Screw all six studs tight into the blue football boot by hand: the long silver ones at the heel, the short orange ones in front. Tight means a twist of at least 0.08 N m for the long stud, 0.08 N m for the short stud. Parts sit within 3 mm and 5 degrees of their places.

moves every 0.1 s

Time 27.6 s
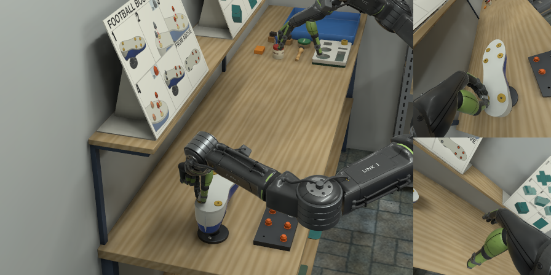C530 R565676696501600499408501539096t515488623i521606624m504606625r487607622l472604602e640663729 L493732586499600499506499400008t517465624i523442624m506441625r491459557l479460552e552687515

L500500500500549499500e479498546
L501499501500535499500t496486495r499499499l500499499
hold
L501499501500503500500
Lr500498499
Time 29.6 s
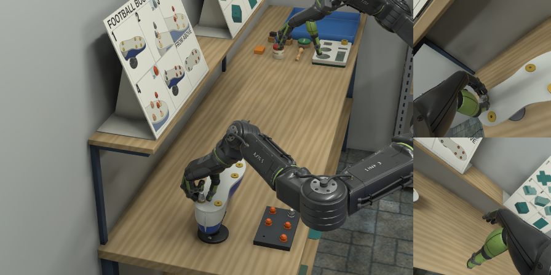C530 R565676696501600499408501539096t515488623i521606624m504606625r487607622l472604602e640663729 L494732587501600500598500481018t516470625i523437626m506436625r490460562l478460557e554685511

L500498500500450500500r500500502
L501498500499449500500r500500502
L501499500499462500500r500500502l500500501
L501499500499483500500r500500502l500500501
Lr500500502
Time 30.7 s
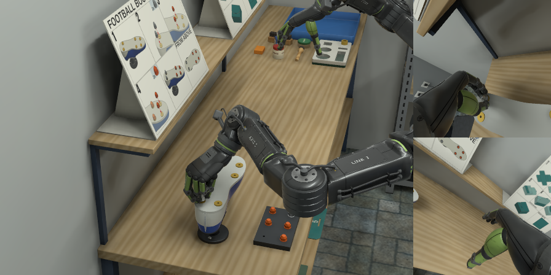C530 R565676696501600499408501539096t515488623i521606624m504606625r487607622l472604602e641663729 L493732587500600500591500541012t515467625i523440626m506439626r490460566l478461559e547687526

L501499499500506500500t500496498i500502499m500501499
L501499499500516500500t501491497i499503499m500504498r500500497l501500498
L501499499500528500500t501489496i499503498m500504497e509495477
L501499499500541500500t501489496i499504498m500505497l501499497
L501499499500549500500t500487496i500504498r500500497
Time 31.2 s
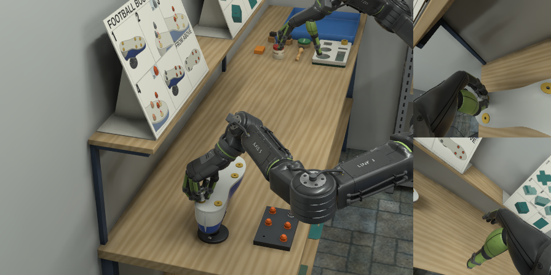C530 R565676696501600499408501539096t515488623i521606624m504606625r487607622l472604602e640663729 L493732587500600499600500501008t516465624i523442625m506440624r490460563l479460557e551686517

L501499499501549500500m500505498l500500498e514492474
L500498499501546500500r500500497l500500498
L500498499501543500500t499488496i499504499r500500497l500500498
L500499500501541500500
L500499500500541500500r500499497l500499498
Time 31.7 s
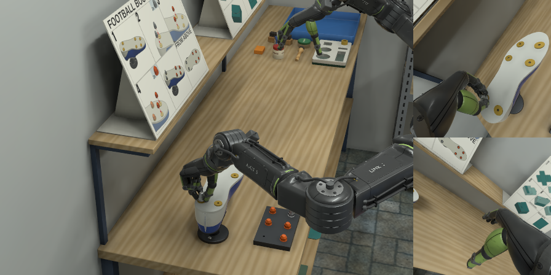C530 R565676696501600499408501539096t515488623i521606624m504606625r487607622l472604602e640663729 L494732586500600500566500425008t516464624i523442624m507440624r491460559l479460554e556684508

L500499500500542499500
L500499500501543499500
L500499501501545499500t498488496r499499498l500499498
L500499501500549500500
L501499501500545500500e481498544
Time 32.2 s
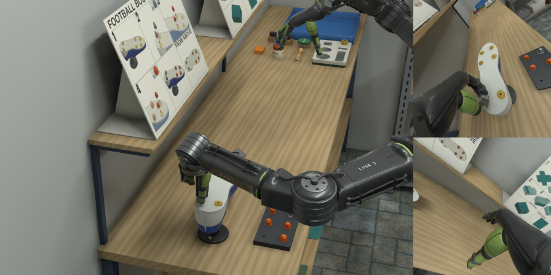C530 R565676696501600499408501539096t515488623i521606624m504606625r487607622l472604602e640663729 L493732586500600499489499401008t516464624i523442625m507440624r490458556l478458551e549687521

L501498502501525499500r500498499
L501498502500508499500
hold
L502498501500500500500
hold
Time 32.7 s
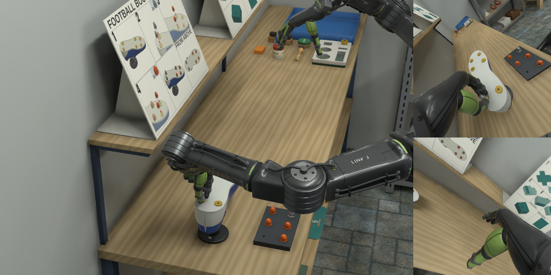C530 R565676696501600499408501539096t515488623i521606624m504606625r487607622l472604602e640663729 L493732586500600500467500406008t516465624i523442625m507441624r490457555l478458551e546686528

hold
L501499502500498500500t498492497i500502499m500503499
L501499502500493500500t500499500i500501500m500501500
L501499501500477500500t500502500i500498500m500498500
L501499501500461500500t500503500i500496500m500496500
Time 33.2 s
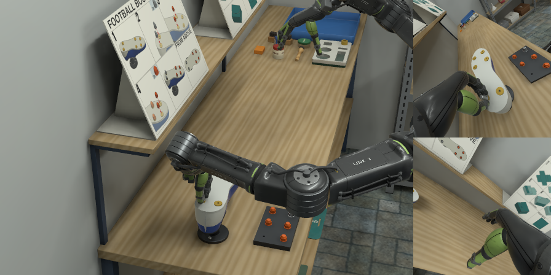C530 R565676696501600499408501539096t515488623i521606624m504606625r487607622l472604602e640663729 L493732586500600500483500401010t516467625i524442625m507440625r490457555l478458551e548687523

L501499500500455501500e516494464
L502499500500456501500m500499500
L502498500501458500500m500501500
L502498501501459500500t500501500m500501500r500501502l500501501
L502499501500459500500
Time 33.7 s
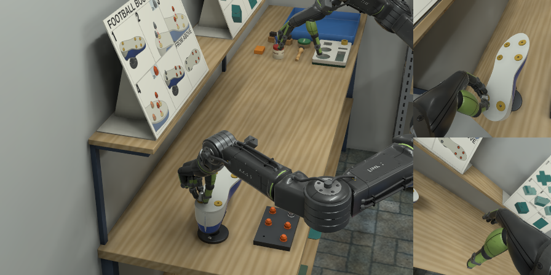C530 R565676696501600499408501539096t515488623i521606624m504606625r487607622l472604602e640663729 L493732586500600500560499420015t516469624i524439624m507438624r490457556l478458551e556683509

L501499501500458500500i500499501m500499501r500500503l500500503e500510502
L500499500500457501500i500498501r500501504l500501503
L500499500500454501500t499501500r500501503l501503504
L500498500500452501500r500503504l501502505
L501498500500452500500r500502504l500500503
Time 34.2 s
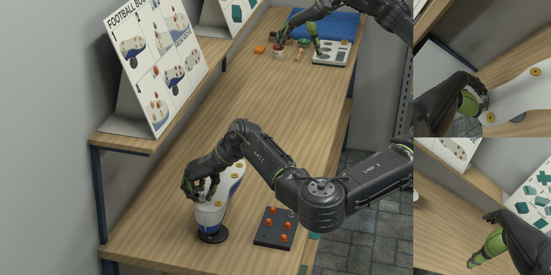C530 R565676696501600499408501539096t515488623i521606624m504606625r487607622l472604602e640663729 L493732586500600500600500490018t515470624i524437625m507437625r490459561l478461556e553687514

L501498500500458500500l500499503
L501498500499476500500m500499500r500500502l500500502
L501499500499492500500r500500502
hold
hold
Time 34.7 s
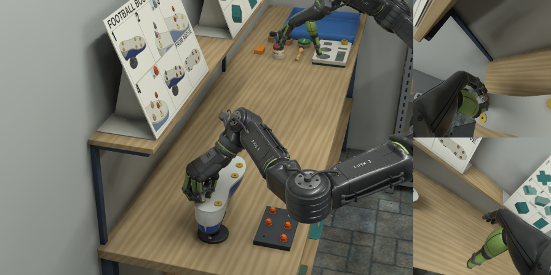C530 R565676696501600499408501539096t515488623i521606624m504606625r487607622l472604602e640663729 L493732587499600500596501529018t515470624i524437625m507436625r490460565l478461559e549689523

hold
Lt500498500i500502500m500503500
L501499499500502499500t500495500i500505500m500505500
L501499499500503500500m500505500
L501499499500505500500t500498500i500502500m500501500
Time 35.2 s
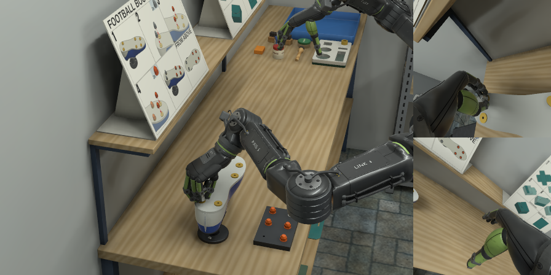C530 R565676696501600499408501539096t515488623i521606624m504606625r487607622l472604602e640663729 L493732587500600500597500526011t515467625i524441625m507440626r490460565l478461559e549689522

L501499499500516500500t500495499i500502499m499502499r500499500
L501499499500528500500t501490496i499504498m499505497r500499498l501500497
L501499499500539500500t501486495i499506498m499507497r500500497
L501499499500547500500i499505498r500500497
L501499499500547500500i499505498m500506498r500500497l501499497e511492480
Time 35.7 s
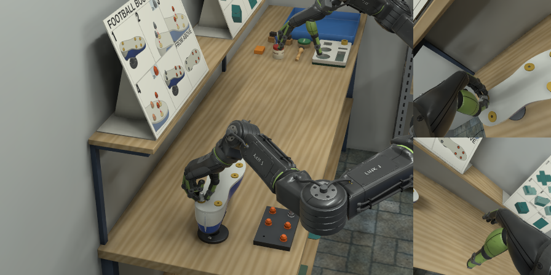C530 R565676696501600499408501539096t515488623i521606624m504606625r487607622l472604602e640663729 L494732586500600499592499461008t516465624i523442625m506441624r490460563l479461557e554688512

L500499499501544500500t499488496r500500497
L500499499501542499500l501499498
L500499499501541499500i499505499r500500497l500500498
L500499500501541500500
L500500500500542500500r500499497l500500498
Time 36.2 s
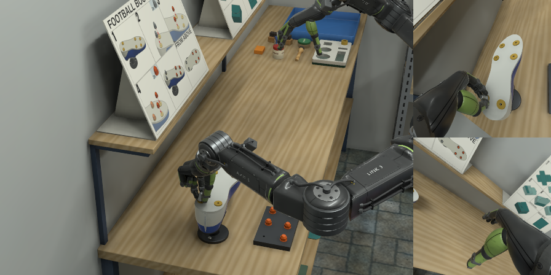C530 R565676696501600499408501539096t515488623i521606624m504606625r487607622l472604602e640663729 L493732586500600500538500408008t516465624i523443625m506441624r491460559l479460553e555687510

L500499500500544500500
L500499500500546499500e482501536
L500500500500548499500t498487496m500505498r499499499l500499499
L501499500501534500500
L501499501501514500500
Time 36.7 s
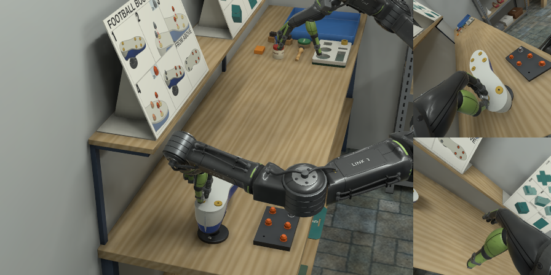C530 R565676696501600499408501539096t515488623i521606624m504606625r487607622l472604602e640663729 L493732586500600501468501405008t516465624i523443625m506442624r490458557l479459551e547688527

Lt497487496r500499499l500499499
hold
Lt498489496i499504498m500504498
L501499501499498500500t500496498i500502499m500502499
L501499501499495500500t501501500i500499500m500499500r500501501l500501501
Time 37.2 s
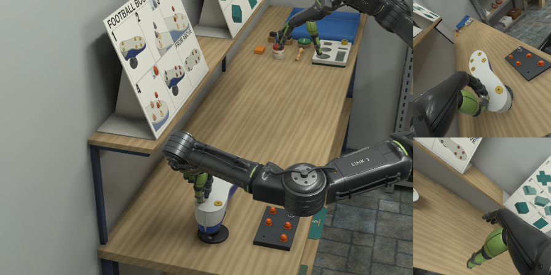C530 R565676696501600499408501539096t515488623i521606624m504606625r487607622l472604602e640663729 L493732586500600500469500405009t515466624i523443625m506441624r490458556l478458551e547688528

L500500501500480500500t501503500i500497500m500497500
L501499500500461500500t500503500i500496500e514498464
L502499499500454500500
L502498499500455501500
L502499500500456501500
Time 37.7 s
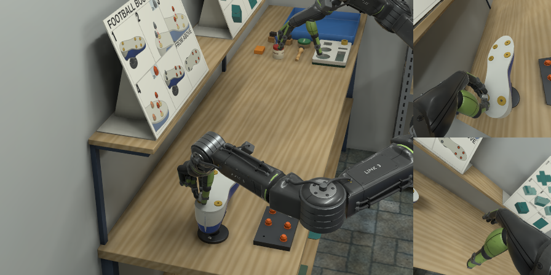C530 R565676696501600499408501539096t515488623i521606624m504606625r487607622l472604602e640663729 L493732586500600499539499408016t516469624i524439625m506438624r490459557l478459552e554687512

L501498501501458501500
L501498502501459500500
L501499501501459500500i500499500m500499500r500500502l501500502
L501499500500458500500r500501504
L501499500500456500500i500498501m500499501l501501505
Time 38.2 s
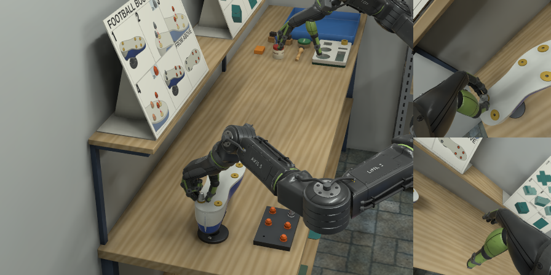C530 R565676696501600499408501539096t515488623i521606624m504606625r487607622l472604602e640663729 L493732586501600500593499463017t516469624i524438625m506437625r490459560l479459553e555685509

L501498501500452501500r500501506l500501503
L501499501500449501500
L500499500499449500500r500499503l500500502
L501499500499462500500r500500502
L502498500499483500500
